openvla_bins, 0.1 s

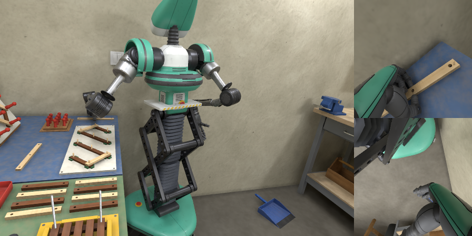R 187 97 1488, 66 55 -51, -22 79 57, 96, tips 15 -12 123, 21 106 124, 4 106 125, -13 107 122, -28 104 102. L -541 13 1486, -10 93 36, 22 37 -90, 8, tips 17 -29 107, 18 -62 108, 7 -43 74, -10 -40 66, -21 -39 60. Base. Camera 557, 9 -94 -34

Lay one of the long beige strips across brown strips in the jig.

128 128 128 128 128 128 255 128 128 128 128 128 128 128 128 128 128 128 128 128 128 128 128 128 128 128 128 128 17 128 127 127 128 128 127 128 128 126 128 128 126 128 128 127 128 128 128
